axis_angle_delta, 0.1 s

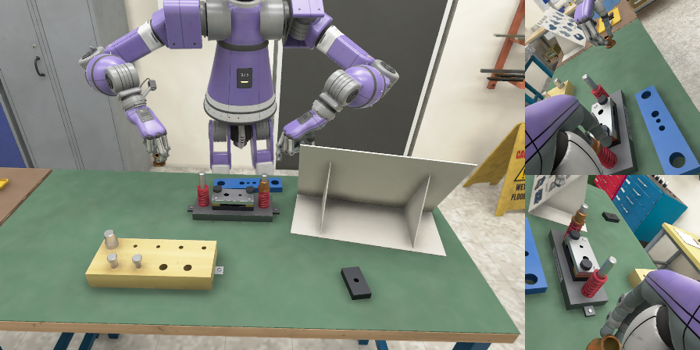R 337 -277 133, -1 0 -100, 81 58 -1, 17, tips 15 31 124, 23 63 126, 6 63 125, -10 44 55. L 400 99 143, 0 0 -100, -9 100 0, 52, tips 15 -1 125, 15 -92 126, 7 -44 75, -10 -41 66. Base. Camera 1221 -140 632, -82 15 -55, 16 99 3

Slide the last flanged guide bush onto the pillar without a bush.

right position: 2.9 3.7 2.0; rotation: 0.79 -0.61 -0.10 0.4; gripper: 0.2; thumb: 0.1 1.2 -0.3; index: -0.1 -0.6 -0.2; middle: 0.0 -0.6 -0.2; ring: 0.0 0.0 0.0
left position: 0.0 0.0 0.0; rotation: -0.11 -0.29 0.95 0.1; gripper: 5.2; thumb: 0.0 0.0 0.0; index: 0.0 0.0 0.0; middle: 0.0 0.0 0.0; ring: 0.0 0.0 0.0
